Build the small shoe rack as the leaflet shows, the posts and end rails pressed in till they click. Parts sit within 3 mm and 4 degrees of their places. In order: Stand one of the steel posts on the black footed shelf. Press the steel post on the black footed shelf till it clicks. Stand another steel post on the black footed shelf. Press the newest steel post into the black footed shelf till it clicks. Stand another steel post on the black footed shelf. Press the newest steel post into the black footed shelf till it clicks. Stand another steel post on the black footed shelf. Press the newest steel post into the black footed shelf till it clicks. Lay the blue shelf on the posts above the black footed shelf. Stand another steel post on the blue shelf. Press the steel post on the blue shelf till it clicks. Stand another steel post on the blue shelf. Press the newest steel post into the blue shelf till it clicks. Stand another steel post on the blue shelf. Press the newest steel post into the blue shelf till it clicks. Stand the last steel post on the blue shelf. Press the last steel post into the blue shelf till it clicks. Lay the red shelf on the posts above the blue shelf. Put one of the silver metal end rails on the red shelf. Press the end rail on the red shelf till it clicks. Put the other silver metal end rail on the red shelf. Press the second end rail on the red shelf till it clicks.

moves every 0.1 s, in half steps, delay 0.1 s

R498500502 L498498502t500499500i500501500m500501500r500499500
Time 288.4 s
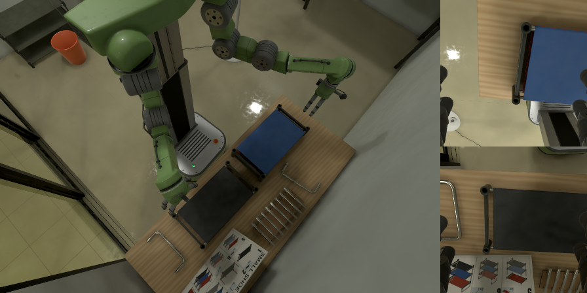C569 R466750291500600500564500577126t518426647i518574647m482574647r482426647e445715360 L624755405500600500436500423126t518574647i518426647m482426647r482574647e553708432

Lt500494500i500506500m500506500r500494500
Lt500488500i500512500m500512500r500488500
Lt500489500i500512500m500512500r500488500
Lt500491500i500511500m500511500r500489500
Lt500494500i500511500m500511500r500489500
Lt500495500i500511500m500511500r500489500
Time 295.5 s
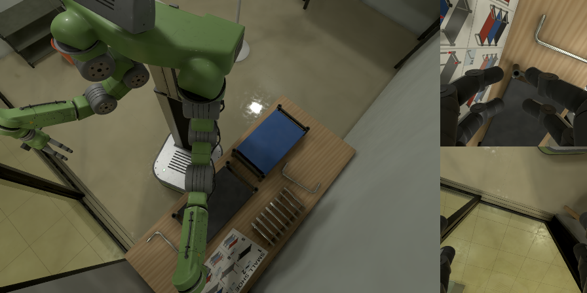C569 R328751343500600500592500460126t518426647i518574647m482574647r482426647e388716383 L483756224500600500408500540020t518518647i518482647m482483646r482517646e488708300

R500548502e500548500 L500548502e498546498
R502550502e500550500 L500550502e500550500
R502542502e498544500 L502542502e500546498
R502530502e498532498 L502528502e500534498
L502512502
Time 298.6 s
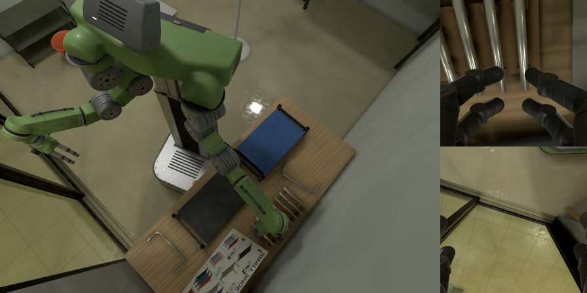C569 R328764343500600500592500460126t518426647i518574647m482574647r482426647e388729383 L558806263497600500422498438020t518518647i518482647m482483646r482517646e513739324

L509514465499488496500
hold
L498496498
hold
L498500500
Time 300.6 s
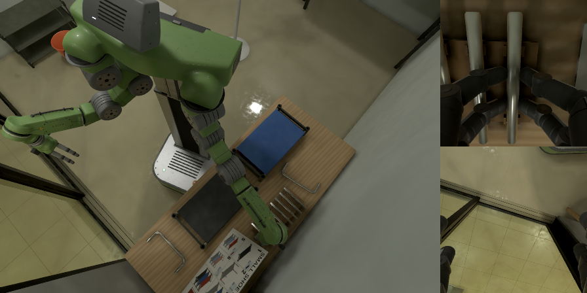C569 R328764343500600500592500460126t518426647i518574647m482574647r482426647e388729383 L561819255500600499429500430010t518512647i518486647m482486646r482513646e517740316

Lt500490496i500514495m500513495r500487495
Lt500484493i500523490m500523490r500479490
Lt500482491i500525487m500525487r500476487
L499494506m500524488r500477488
L499468506
L496436512494500499500
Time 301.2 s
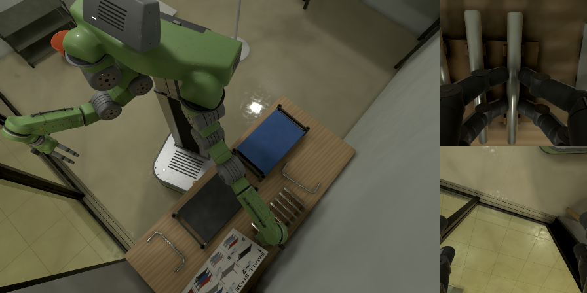C569 R328764343500600500592500460126t518426647i518574647m482574647r482426647e388729383 L561819255500600499429500430006t518511646i518488646m482488645r482511645e517740316

L486414526482500500500e468506558
L478418543472502500500e454518583
L475432551465504501500
L471448550464504501500
L468456544464506499500
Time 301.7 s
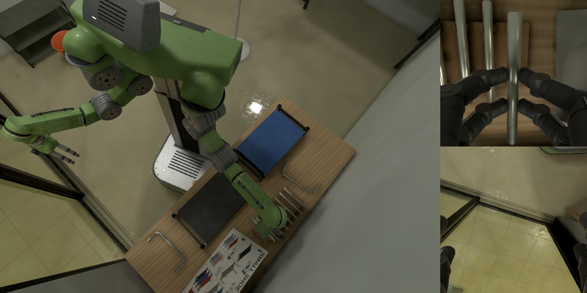C569 R328764343500600500592500460126t518426647i518574647m482574647r482426647e388729383 L557801262501598482428488432006t518511646i518488646m482488645r482511646e508742332

R500500500 L465462534464508497500
L462466525462510497500
L457470516462512495500
L454476510465512493500
L451480503465514493500
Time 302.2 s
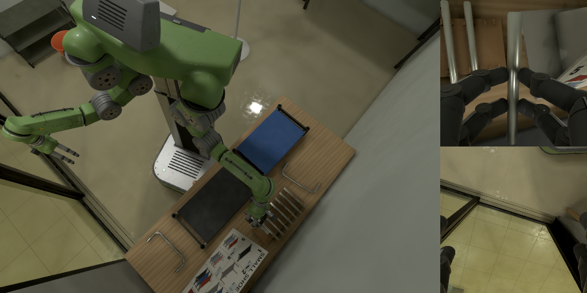C569 R328764343500600500592500460126t518426647i518574647m482574647r482426647e388729383 L548790269501587451422470445006t518511646i518488646m482488645r482511646e491745352

L450484497465516493500
L451488491467518491500
L451492487469518492500
L452494485469520492500
L450496483469522492500
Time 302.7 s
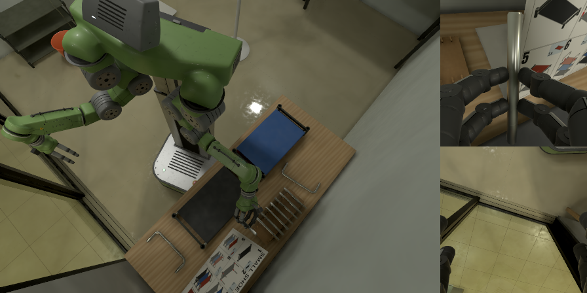C569 R328764343500600500592500460126t518426647i518574647m482574647r482426647e388729383 L535786267498568427413463467006t518511646i518488646m482488645r482511645e478747363

L450498481469522492500
L450498479469522492500
L453500477471524490500
L453502477471524490500
L454502480471524492500
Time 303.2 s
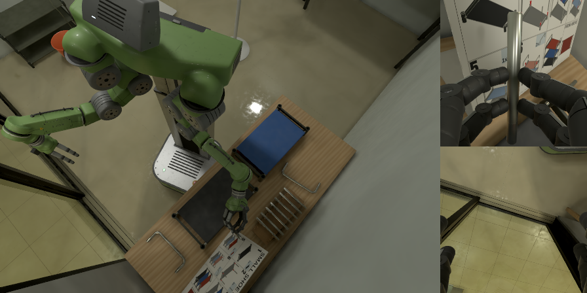C569 R328764343500600500592500460126t518426647i518574647m482574647r482426647e388729383 L521785261487547413406466495006t518511646i518488646m482488645r482511645e474749368

L454502480473526492500
L457500478473526492500
L457502478473526492500
L456502480473528494500
L458502480475528494500
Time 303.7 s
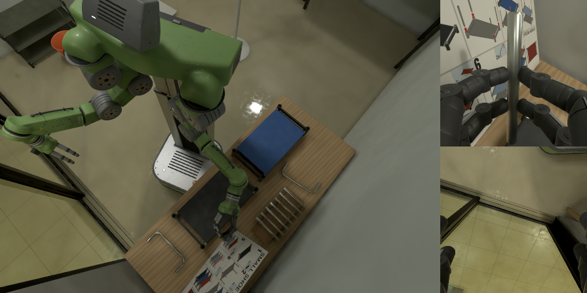C569 R328764343500600500592500460126t518426647i518574647m482574647r482426647e388729383 L508785254470526408406476524006t518511646i518488646m482488645r482511645e477753367

L458504480475528492500
L458504480475528492500
L459502478475528494500
L461502478475528494500
L463512477478524495500
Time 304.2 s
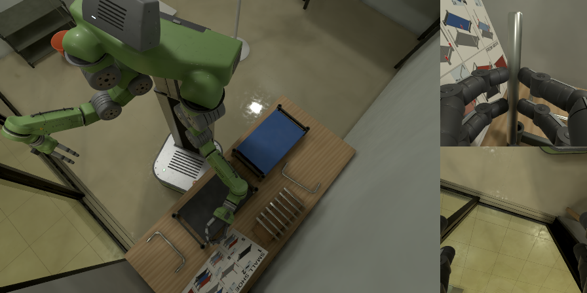C569 R328764343500600500592500460126t518426647i518574647m482574647r482426647e388729383 L496785249448508415415490551006t518511646i518488646m482488645r482511645e484757361

L465528475484516496500
L474528480492508497500
L489514492
L498502500500502500500
hold
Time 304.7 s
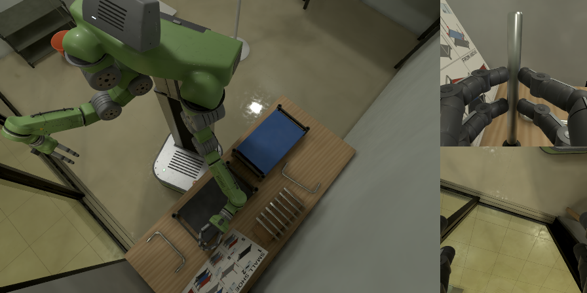C569 R328764343500600500592500460126t518426647i518574647m482574647r482426647e388729383 L489790243438500422422500562006t518511646i518488646m482488645r482511645e490760353

L502498502500500500500
L501504504
L502512502
L502518502498500500500
L502520502
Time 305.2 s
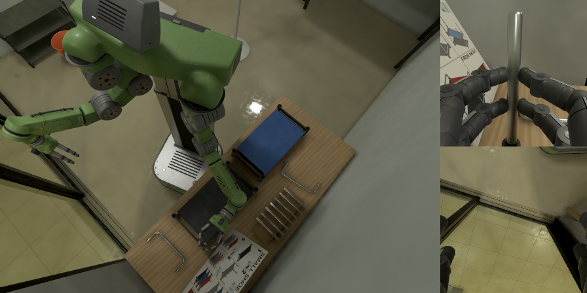C569 R328764343500600500592500460126t518426647i518574647m482574647r482426647e388729383 L488791244438500422422500562006t518511646i518488646m482488645r482511645e491760352

L502520502
L500518502
L500514502t500492497i500512495m500512495r500488495
Lt500499500i500501500m500501500r500499500
Lt500501500i500499500m500499500r500501500
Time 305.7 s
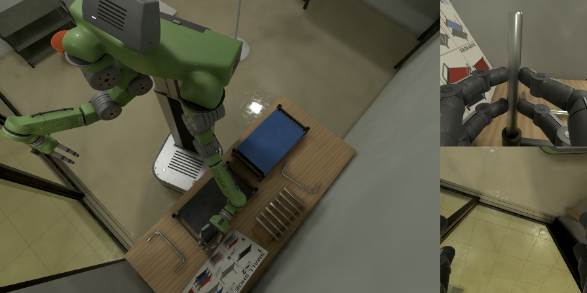C569 R328764343500600500592500460126t518426647i518574647m482574647r482426647e388729383 L488796244438499422422500562006t518511646i518488646m482488646r482511646e492761351

Lt500501500i500499500m500499500r500501500
Lt500502499i500498499m500498499r500502499
Lt500502499i500498499m500498499r500502499
Li500498500m500498500r500502500
Lt500502500r500502500
L500490502t500502501i500498501m500499501r500502501
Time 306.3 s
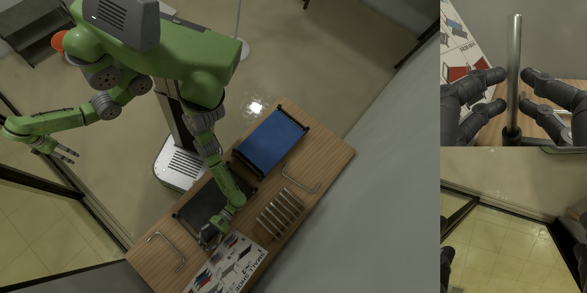C569 R328764343500600500592500460126t518426647i518574647m482574647r482426647e388729383 L489796244438500422422500562013t518514646i518485645m482485645r482514645e492761351

L500470500t500502501m500499501r500502501
L500452500t500502501m500499501r500502501
L500438500
L500438500500500500500m500499500
L500450500
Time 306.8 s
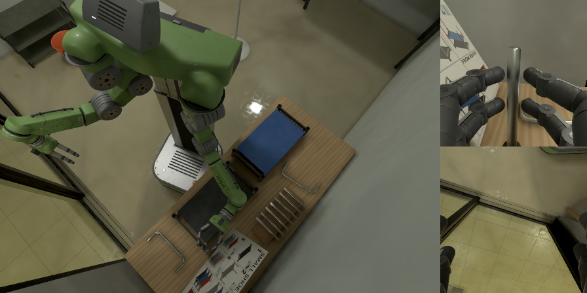C569 R328764343500600500592500460126t518426647i518574647m482574647r482426647e388729383 L488787243438500422422500562017t518517647i518483646m482483647r482517647e490760354

L500470500
L500488500
hold
hold
Lt500495500i500504500m500505500r500495500
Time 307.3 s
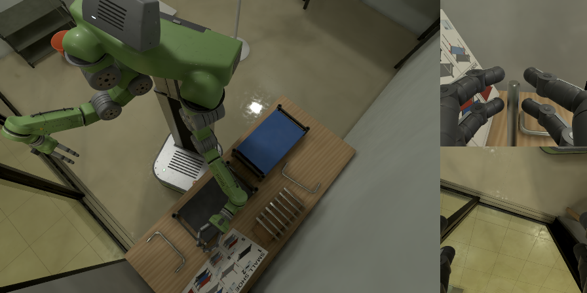C569 R328764343500600500592500460126t518426647i518574647m482574647r482426647e388729383 L488780243438500422422500562018t518517647i518483646m482482647r482517647e489759355

hold
Lt500494500i500505500m500505500r500495500
Lt500495500i500505500m500505500r500495500
Lt500495500i500505500m500501500r500499500
Lt500495500i500505500
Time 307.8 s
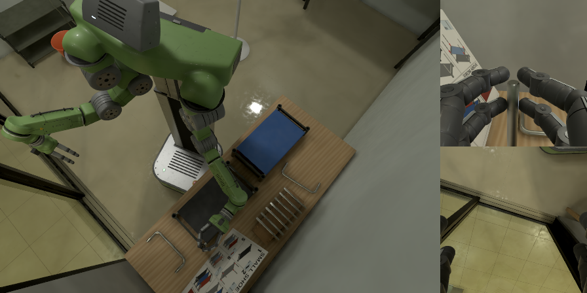C569 R328764343500600500592500460126t518426647i518574647m482574647r482426647e388729383 L488780243438500422422500562005t518510647i518489647m482486647r482513647e489759355

Lt500495500i500505500m500500499r500500499
Li500505500
Lt500497498i500504498m500507498r500493498
Lr500492498
L499506504i500504497m500507498
L497520506
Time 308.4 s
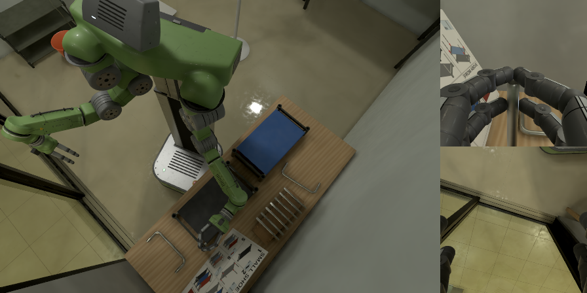C569 R328764343500600500592500460126t518426647i518574647m482574647r482426647e388729383 L488780243438500422422500562000t518506647i518493647m482487647r482512647e489759355

L493532509t500495498i500508497m500511496r500490496
L490540511t500488494i500517492m500520491r500480491
L492544511t499483490i500524486m500527485r500473485
L493542507
Lt499485492m500527486
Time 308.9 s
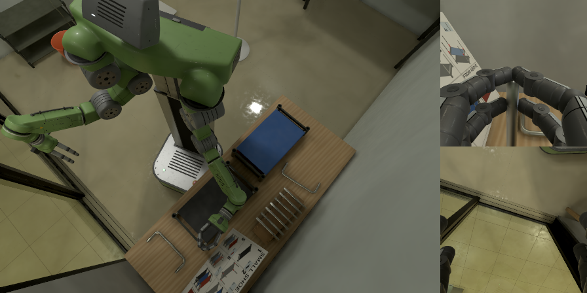C569 R328764344500600500592500460126t518426647i518574647m482574647r482426647e388729383 L488782244438497422422502562000t519504646i518492646m482487647r482511647e489759354

Lt499486492
L497534508
L499518504
L502504500
L504492499
L504486499
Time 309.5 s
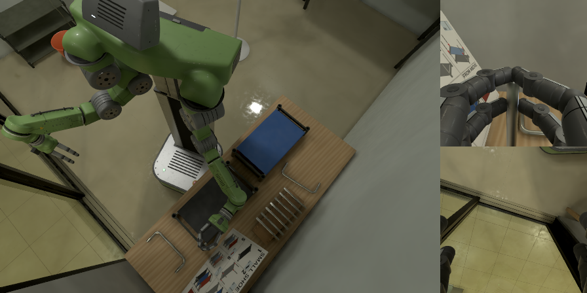C569 R328765343500600500592500460126t518426647i518574647m482574647r482426647e388729383 L488782243438499422422501562000t519503645i518493646m482488647r482511646e489759355

Lt499488494i500520490m500523489r500478489
Lt499491495i500517492m500519491r500482491
hold
Lr500481491
hold
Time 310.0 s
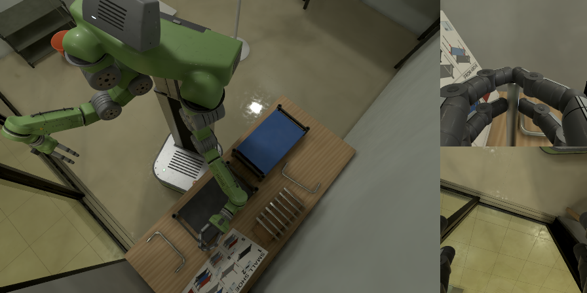C569 R328764343500600500592500460126t518426647i518574647m482574647r482426647e388729383 L488780243438500422422500562000t519504645i518493646m482488647r482511647e489759355

L502504502
L502508502r500481491
L502508502t500494497i500512494m500515493r500485493
Lt500504499i500500498m500504497r500496497
Lt500513502i500490501m500495500r500505500
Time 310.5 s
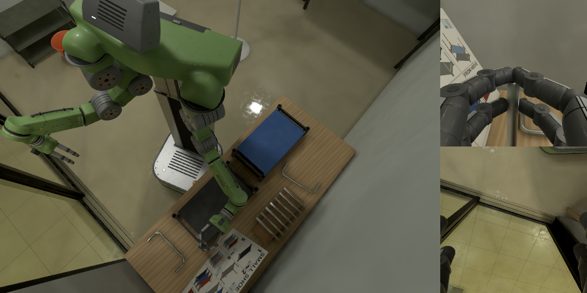C569 R328764343500600500592500460126t518426647i518574647m482574647r482426647e388729383 L488781243438500422422500562000t519504645i518493646m482488646r482512647e489759355

Lt499513502i500488501m500493500r500507500
Lt499511501i500487502m500493500r500507500
Lt500504500i500494501m500496500r500504500
Lm500499500
Li500501500
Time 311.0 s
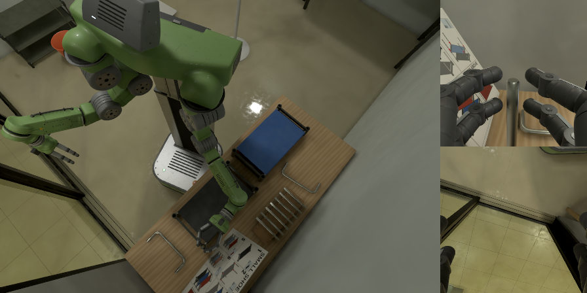C569 R328764343500600500592500460126t518426647i518574647m482574647r482426647e388729383 L488781243438500422422500562022t518519646i518481647m482481646r482519646e489759355

L514492518i500501500
L531484539502500500500r500499500
L549488555512496500500t500497499i500504499m500504499r500496499
L558500564525494497500t500499500i500501500m500500501r500499500
L562512565533492496500m500500501
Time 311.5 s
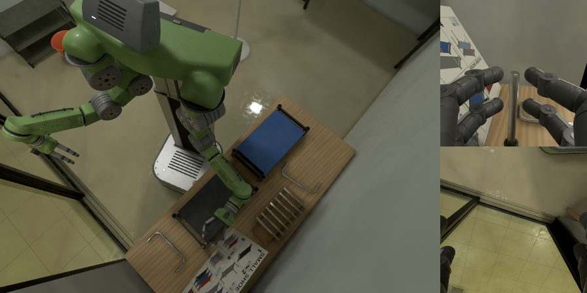C569 R328764343500600500592500460126t518426647i518574647m482574647r482426647e388729383 L496780251439505421421497561018t519517646i518483646m482483646r482517646e487758357

L562516561537490495500t500501501
L559518553539488497500i500499500
L558518546539486497500
L555520542536484499500
L553520538536482499500
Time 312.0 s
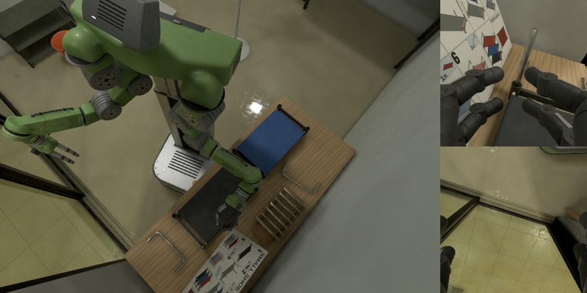C569 R328764343500600500592500460126t518426647i518574647m482574647r482426647e388729383 L510784265447530421415483550019t519518647i518482646m482482647r482517646e481755359

L552520531536482501500
L549520527536482501500
L547520523534480501500
L548520517534480501500
L547520513534480501500
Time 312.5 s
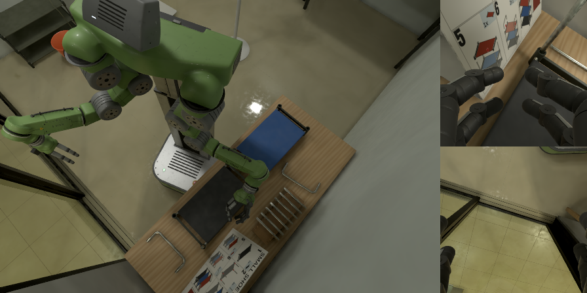C569 R328764343500600500592500460126t518426647i518574647m482574647r482426647e388729383 L524791273460556427409468525019t519518647i518482646m482482647r482517646e482753357

L545518508534480503500
L544520506534478503500
L546518500532478500500
L545518496532478500500
L543518494532478500500
